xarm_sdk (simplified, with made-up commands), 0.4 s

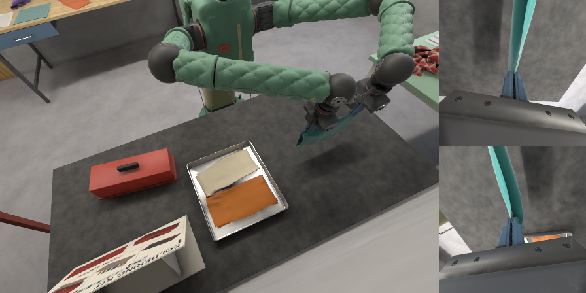R 830 16 179, -13 0 -99, 99 -3 -13, 3. L 832 207 180, -12 0 -99, -99 2 12, 2. Base. Camera 1146 -420 805, -52 14 -84, 38 92 -8
right.set_servo_cartesian([829.6, 15.5, 179.5, -172.8, 0.3, 88.5])
right.set_gripper_position(20)
left.set_servo_cartesian([832.5, 206.9, 179.5, 173.0, 0.0, -91.4])
left.set_gripper_position(16)
base.move(0.0, 0.0, 0.0)

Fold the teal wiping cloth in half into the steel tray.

right.set_servo_cartesian([813.8, -43.0, 180.0, -170.4, 0.7, 88.5])
right.set_gripper_position(23)
left.set_servo_cartesian([815.4, 149.3, 178.9, 170.7, -0.2, -91.2])
left.set_gripper_position(0)
